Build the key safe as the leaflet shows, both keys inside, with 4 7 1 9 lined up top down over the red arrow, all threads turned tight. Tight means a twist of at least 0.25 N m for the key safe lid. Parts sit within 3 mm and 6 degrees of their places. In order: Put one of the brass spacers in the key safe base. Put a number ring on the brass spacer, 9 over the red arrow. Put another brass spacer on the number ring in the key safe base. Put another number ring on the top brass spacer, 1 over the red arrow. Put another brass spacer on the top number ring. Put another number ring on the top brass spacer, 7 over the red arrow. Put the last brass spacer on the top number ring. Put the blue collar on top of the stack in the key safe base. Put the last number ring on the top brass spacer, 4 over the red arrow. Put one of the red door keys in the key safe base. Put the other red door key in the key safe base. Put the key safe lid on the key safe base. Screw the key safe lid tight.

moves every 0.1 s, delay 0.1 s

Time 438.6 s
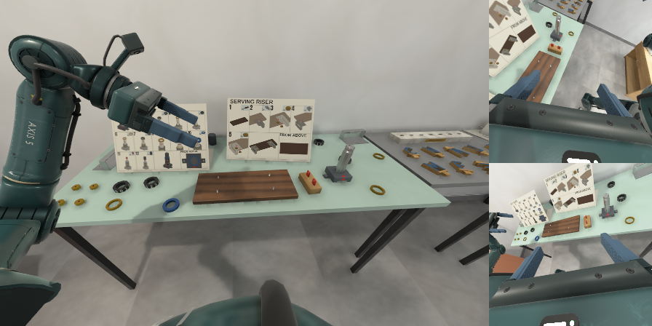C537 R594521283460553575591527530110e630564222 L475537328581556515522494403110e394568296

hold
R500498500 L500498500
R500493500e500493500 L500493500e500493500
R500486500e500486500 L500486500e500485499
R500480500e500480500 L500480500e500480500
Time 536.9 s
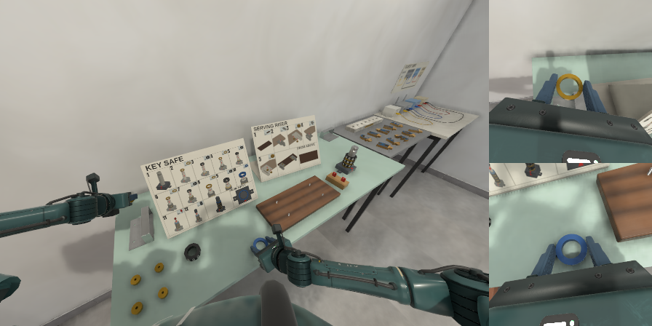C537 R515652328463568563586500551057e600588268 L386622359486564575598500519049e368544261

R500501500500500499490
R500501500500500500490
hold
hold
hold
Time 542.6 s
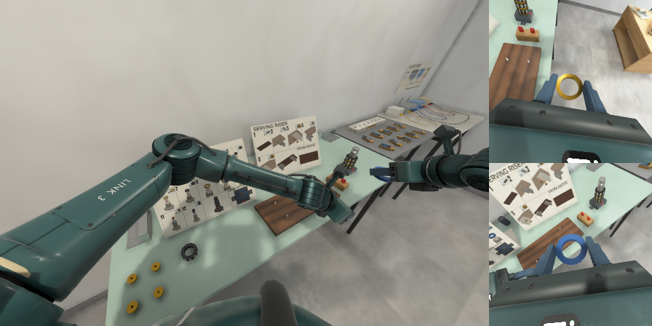C537 R602576342500564576600500500057e634542232 L578604330574561528535500407048e466547316

B506482510
B507481511
B507479512
B507477513
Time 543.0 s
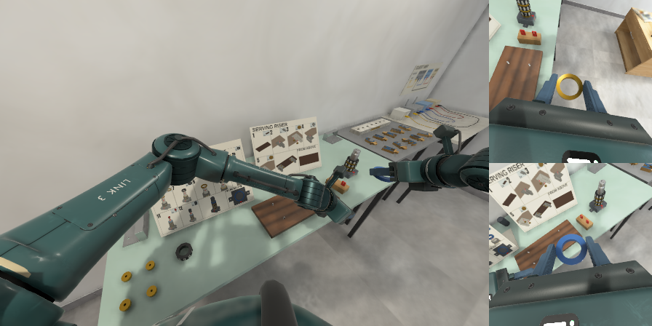C537 R602576342500564577600500500057e634542232 L578604330574561528535500407048e466547316

B508475514
B509474515
B509472516
B510470517
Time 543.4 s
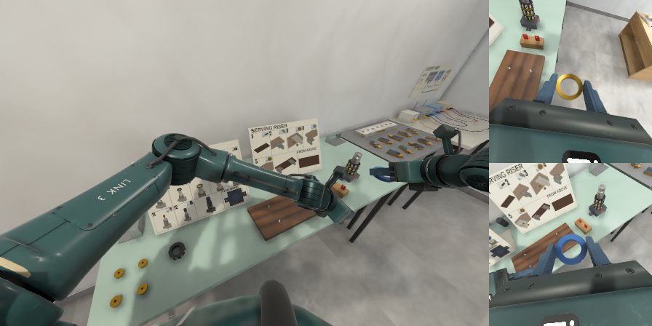C537 R602576342500564576600500500057e633542232 L578604330574561528535500407048e466547316

B510470517
B511469518
B511467519
B511466519
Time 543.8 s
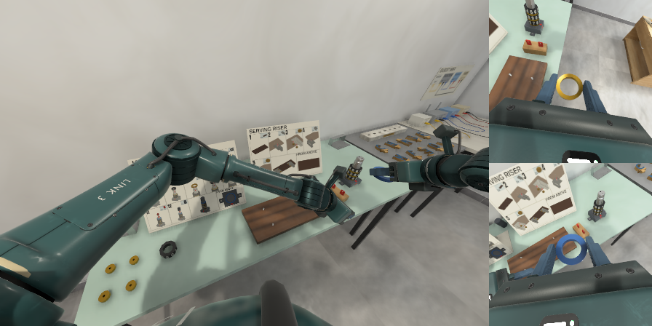C537 R602576342500564576600500500057e634542232 L578604330574561528535500407048e466547316

B512465520
B512464520
L500500501 B512463521
B513462521
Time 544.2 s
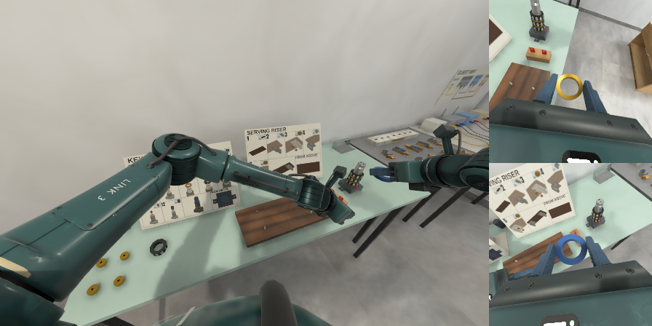C537 R602576342500564576600500500057e633542232 L578604330574561528535500407048e466547316

B513462522
B513461522
B513461522
B513461522
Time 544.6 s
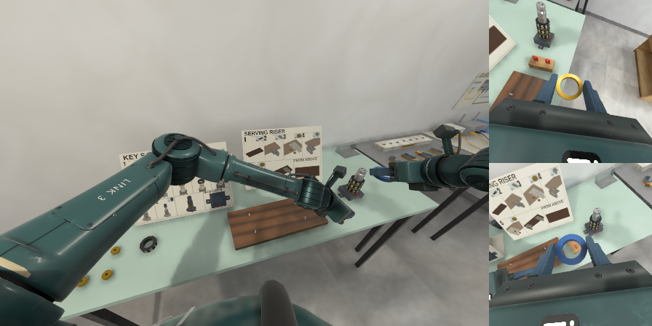C537 R602576342500564576600500500057e634542232 L578604330574561528535500407048e466547316

B513461523
B514460523
B514460523
B514460522
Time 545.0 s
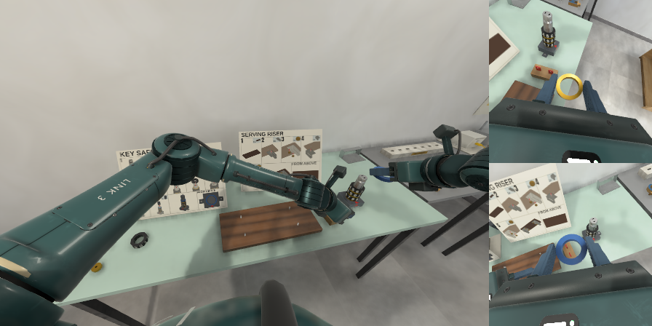C537 R602576342500564576600500500057e634542232 L578604330574561528535500407048e466547316

B513461522
B513461523
B513461522
B513461522
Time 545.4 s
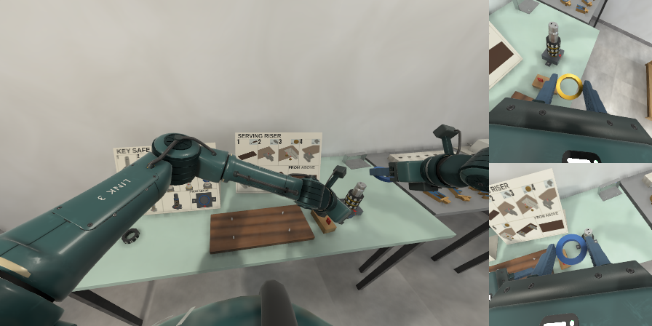C537 R602576342500564576600500500057e633542232 L578604330574561528535500407048e466547316

B513462522
B513462522
B512463521
B512464520
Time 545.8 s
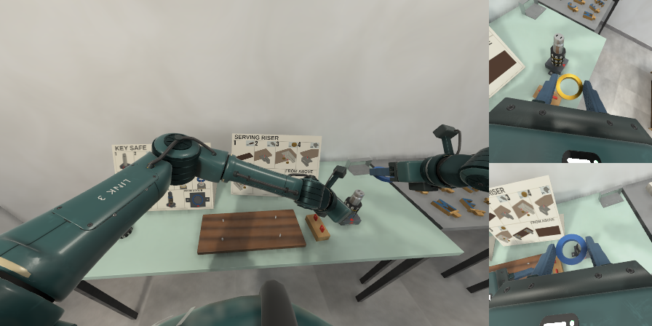C537 R602576342500564576600500500057e633542232 L578604330574561528535500407048e466547316

B512465519
B511467519
B511468519
B511469518
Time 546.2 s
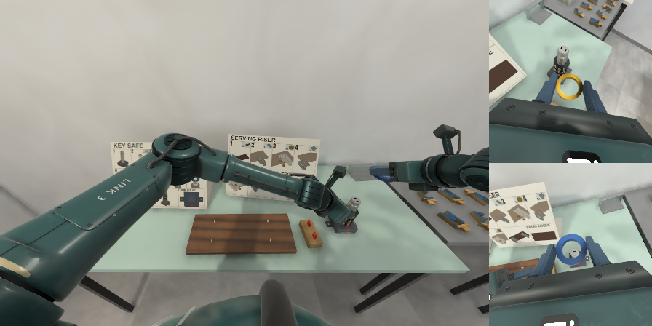C537 R602576342500564576600500500057e633542232 L578604330574561528535500407048e466547316

B510470517
B509471516
B509473515
B508475514
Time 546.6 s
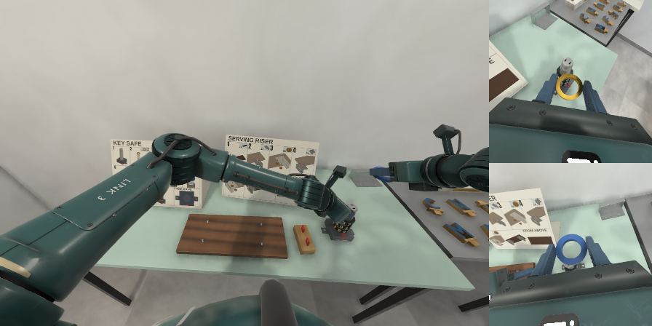C537 R602576342500564576600500500057e633542232 L578604330574561528535500407048e466547316

B508477514
B507478513
B507479511
B506481510
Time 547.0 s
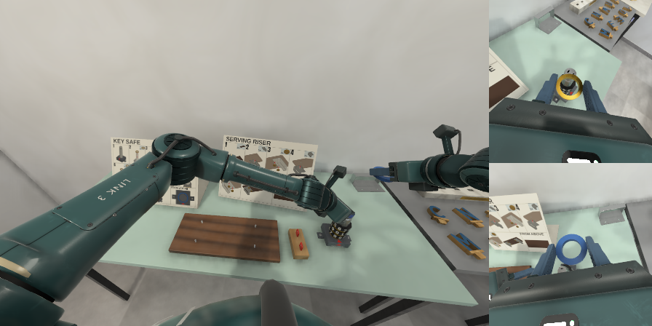C537 R602576342500564576600500500057e633542232 L578604330574561528535500407048e466547316

B506483510
B505485509
B504487507
B503489506
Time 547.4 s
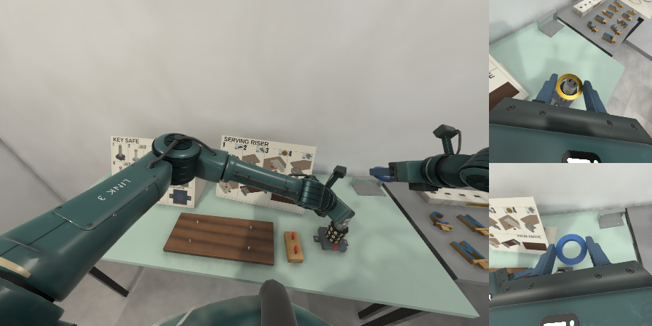C537 R602576342500564576600500500057e633542232 L578604330574561528536500407048e466547316

B503491505
B503493504
B502495503
B501497502
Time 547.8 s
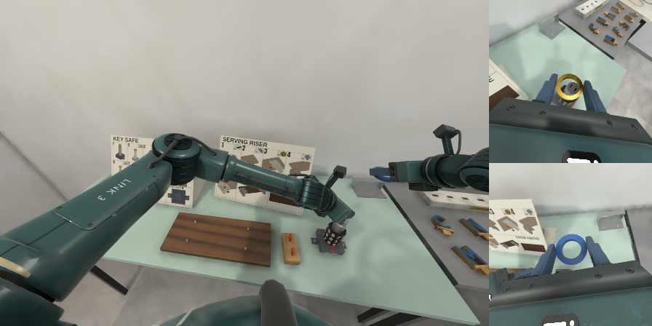C537 R602576342500564576600500500057e633542232 L578604330574561528536500407048e466547316

hold
hold
L500501500
L504505497
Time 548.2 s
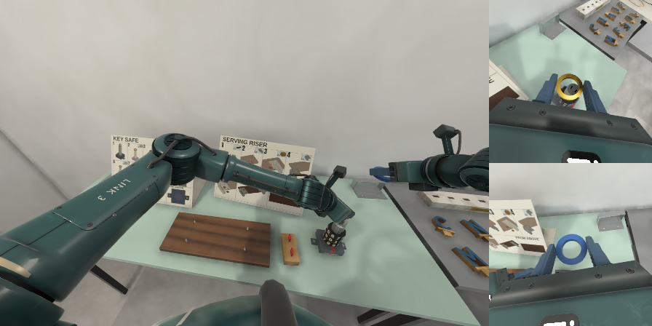C537 R602576342500564576600500500057e633542232 L578604330574561528536500407048e466547316

L507510494
L508513494
L508512494
L505507496
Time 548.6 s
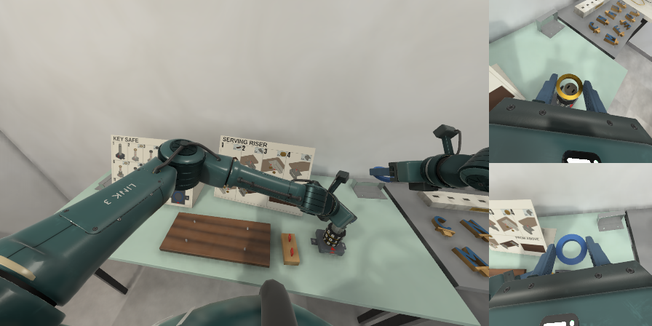C537 R602576342500564576600500500057e633542232 L580608328574561528535500406048e468550315

hold
hold
hold
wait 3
L499502500
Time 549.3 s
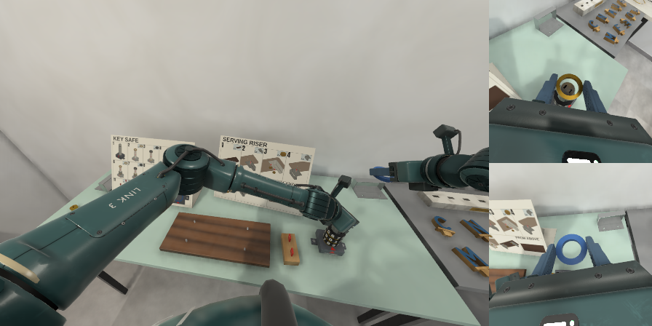C537 R602576342500564576600500500057e633542232 L581610327574561528535500406048e470552314

L499505501
L499510501
L500515500
L500520499
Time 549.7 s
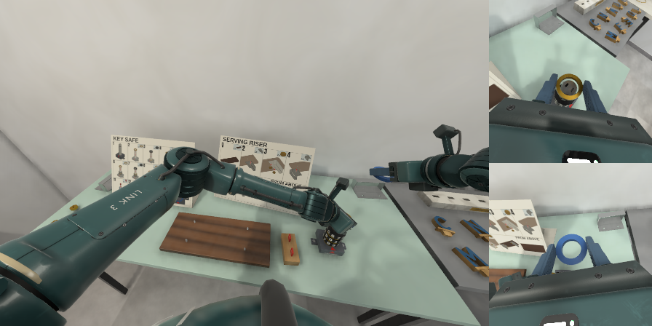C537 R602576342500564576600500500057e633542232 L581613328574561528535500406048e470553314

L500523500
L499525500
L499523500
L499517500
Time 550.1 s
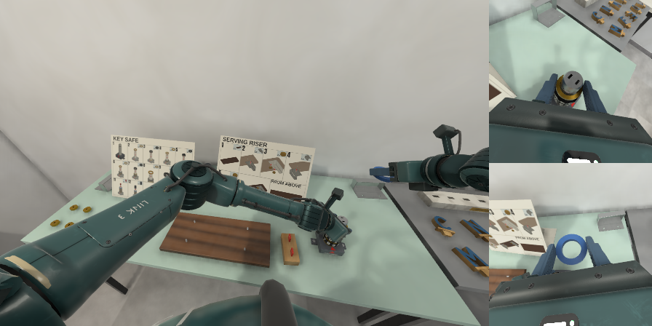C537 R602576342500564576600500500057e633542232 L581623328574561528535500406048e470561312

L499509500
L499504499
hold
hold
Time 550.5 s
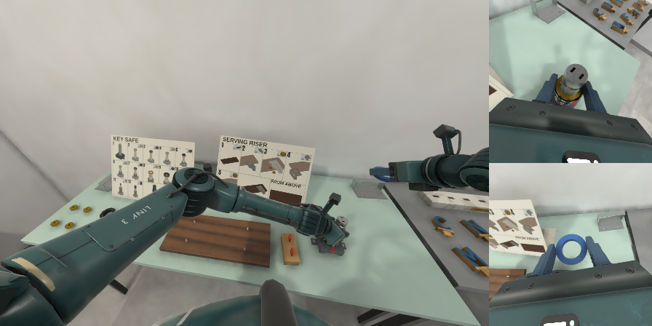C537 R602576342500564577600500500057e633542232 L581627328574561528535500406048e471564311

L499501500500500501523
hold
hold
L499500500499500500500
L500500500
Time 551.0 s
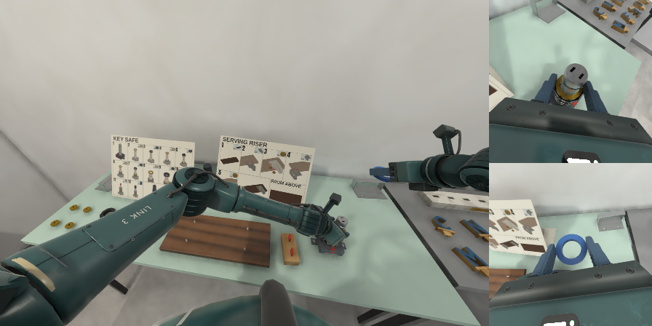C537 R602576342500564577600500500057e633542232 L581627328574561528535501406055e471564311

hold
hold
hold
L496498499500498500506
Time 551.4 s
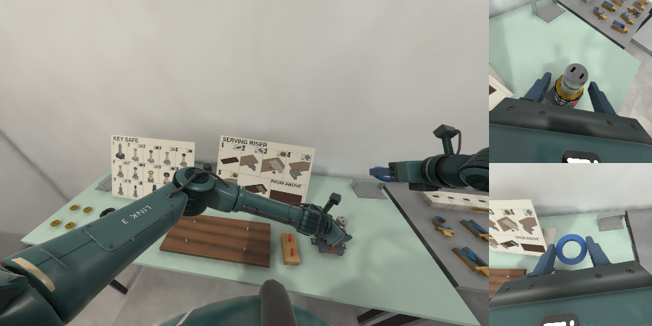C537 R602576342500564576600500500057e633542232 L581627328574561528535500406071e471564311

L489495497500496500500
L478490493500493500500
L466484490500488500500
L458479487500485500500
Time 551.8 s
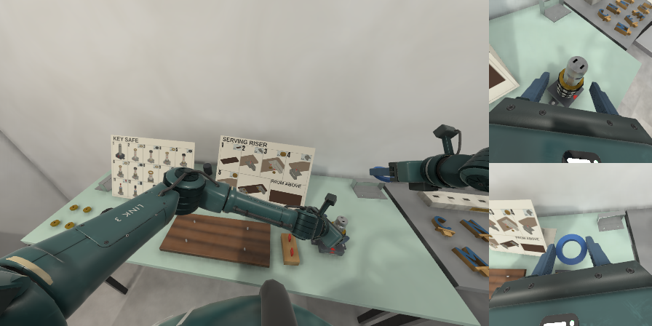C537 R602576342500564577600500500057e633542232 L574624325571561534543500410077e466565312

L454477486500484500500
L452479488500483500500
L450485492500483500500
L448492499500483500500
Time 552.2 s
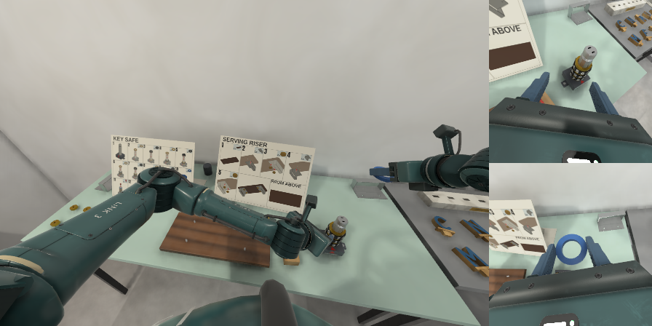C537 R602576342500564577600500500057e633542232 L553614320561561550564500423077e451567315

L447500507500483500500
L444506511500483501500
L444508513500483501500
L443509514500483501500
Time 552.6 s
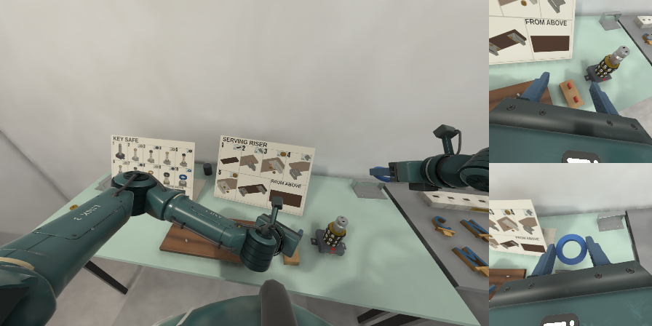C537 R602576342500564577600500500057e633542232 L530614323547561564581500441077e437569314

L444510514500483501500
L444510514500483500500
L443510513501483500500
L443509513501483501500
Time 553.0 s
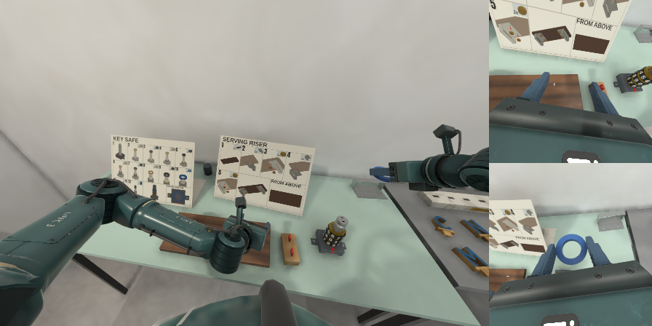C537 R602576342500564577600500500057e633542232 L505618329530561574593499463077e420571310

L443509513500483501500
L444508513500484500500
L443508513500483500500
L444508512500483501500
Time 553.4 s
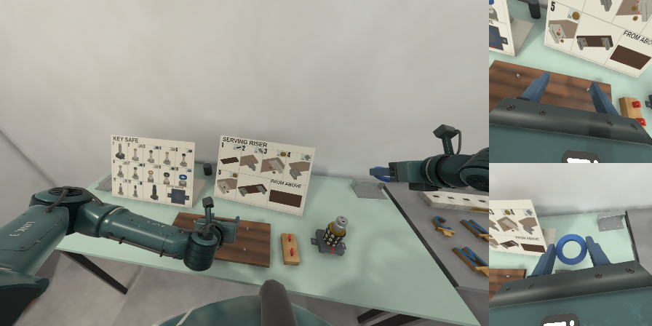C537 R602576342500564577600500500057e633542232 L480622335510561579599500488077e404570303

L445508512500484501500
L444509512500484500500
L444508512500483500500
L444508511500483501500e481489485
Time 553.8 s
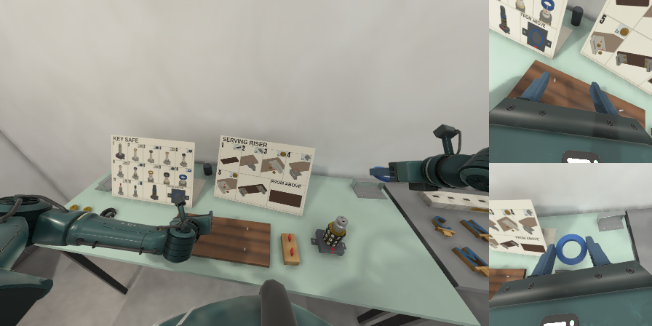C537 R602576342500564577600500500057e634542232 L456626341490561579599500513077e392567294

L444508511500484501500
L445508511500484500500
L445508510500483500500
L444508509500483501500
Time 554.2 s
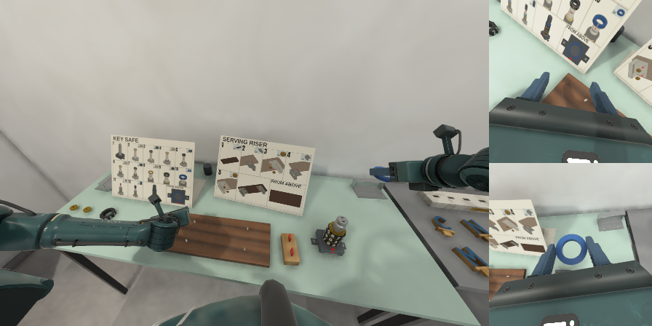C537 R602576342500564577600500500057e634542232 L431629346471561574593500537077e383563287

L445508510500484501500
L445508510500484500500
L444508510500483500500
L445508509500484500500e497494497
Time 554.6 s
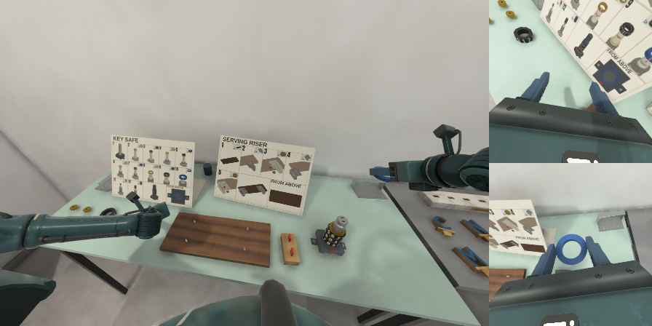C537 R602576342500564577600500500057e633542232 L407633351453561564580500559077e379560281

L446508509500484500500
L445508509501483500500
L446508509500484501500
L446508508500484501500
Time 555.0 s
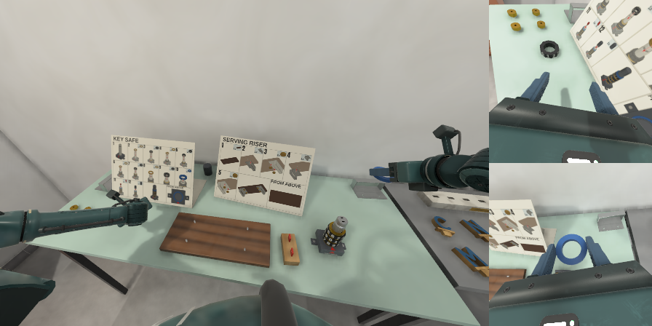C537 R602576342500564577600500500057e633542232 L382637355438561550563500578077e378559280

L446508509500484500500
L448508508500484500500
L450507508500484500500
L458506506500487500500
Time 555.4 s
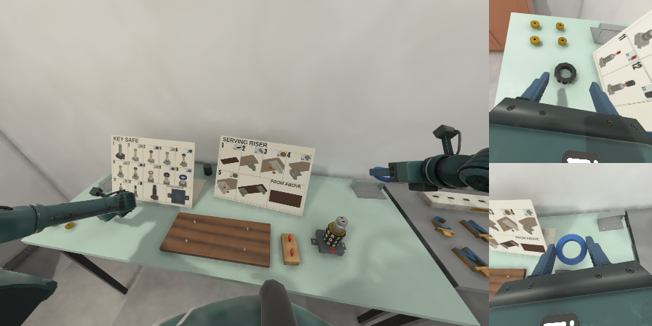C537 R602576342500564576600500500057e633542232 L358641359428560533542500591077e380561283

L471504504500491500500
L485503502500495500500
L495501501
hold
